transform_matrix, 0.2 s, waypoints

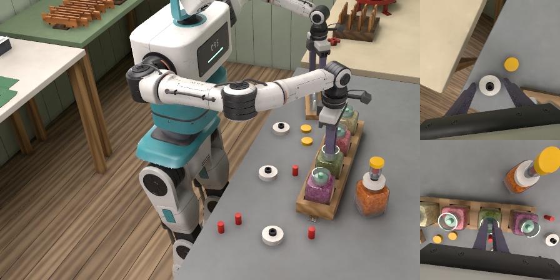R 531 -27 120, 0 0 -100, 0 -100 0, 13. L 307 553 16, 0 0 -100, 64 -76 0, 82. Base. Camera 825 -1224 1096, -41 68 -61, 89 46 -8
right matrix: 1.000 0.004 0.002 0.531 0.004 -1.000 -0.002 -0.027 0.002 0.002 -1.000 0.120; gripper: 0.013
left matrix: 0.765 0.644 0.002 0.307 0.644 -0.765 -0.001 0.553 0.001 0.002 -1.000 0.016; gripper: 0.082
base: 0.000 0.000 0.000

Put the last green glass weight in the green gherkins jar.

right matrix: 1.000 0.001 -0.001 0.531 0.001 -1.000 0.009 -0.027 -0.001 -0.009 -1.000 0.120; gripper: 0.018
left matrix: 0.765 0.645 -0.003 0.307 0.645 -0.764 0.003 0.553 0.000 -0.004 -1.000 0.016; gripper: 0.042
base: 0.000 0.000 0.001
